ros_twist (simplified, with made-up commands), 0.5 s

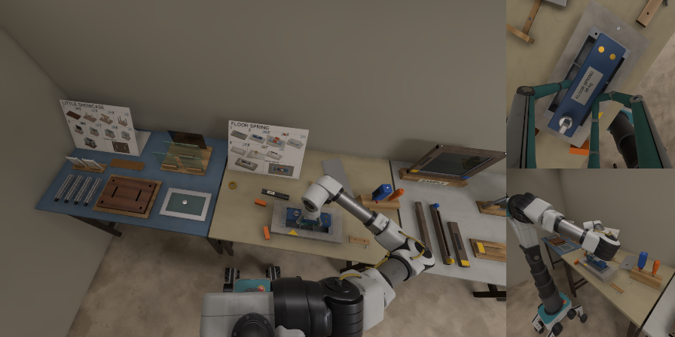R 369 -277 96, 1 -13 -99, -99 15 -2, 39, tips 0 -47 200, 2 15 194, -5 15 194. Base. Camera 51 -13 1159, 50 0 -87, -1 -100 -1

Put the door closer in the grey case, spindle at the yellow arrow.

twist: {linear: {x: 0.000, y: 0.001, z: -0.033}, angular: {x: -0.01, y: 0.01, z: 0.00}}
gripper: {position: 0.024}
thumb: {thumb_x: 0.000, thumb_y: 0.000, thumb_z: 0.000}
index: {index_x: 0.000, index_y: 0.000, index_z: 0.000}
middle: {middle_x: 0.000, middle_y: 0.000, middle_z: 0.000}
cmd_vel: {linear: {x: 0.000, y: 0.000}, angular: {z: 0.000}}
